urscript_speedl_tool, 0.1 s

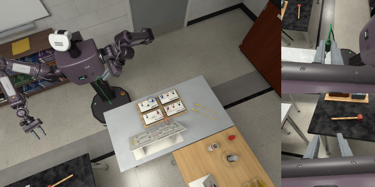R -809 1151 232, 47 58 -67, -82 0 -57, 36. L -277 814 499, -71 65 -28, -37 0 93, 11. Base. Camera 1437, -7 90 43, 100 8 0

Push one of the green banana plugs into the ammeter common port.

speedl(in_tool([0.000, 0.000, 0.000, 0.00, 0.00, 0.00]), a=5) # right
rq_move(172) # right
speedl(in_tool([0.000, 0.000, 0.000, 0.00, 0.00, 0.00]), a=5) # left
rq_move(255) # left
set_base([0.000, 0.000, 0.00])
